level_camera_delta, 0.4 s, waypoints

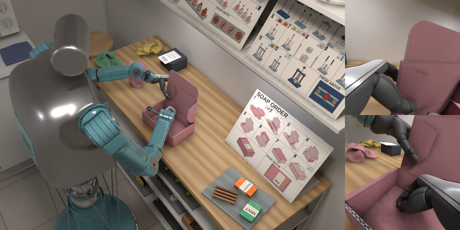R -20 1353 1289, -37 88 30, 62 -1 79, 0, tips 15 46 123, 19 54 126, 5 42 120. L 38 1251 1363, 54 59 -60, -74 0 -67, 54, tips 16 -10 125, 21 -79 125, 4 -79 125. Base. Camera 2170, 2 72 70, 100 -2 0

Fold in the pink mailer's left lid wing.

R500511495499500501500t504525487i501480491m500500501 L451498510500500500498t502497500i500499500m500499500 B500500500
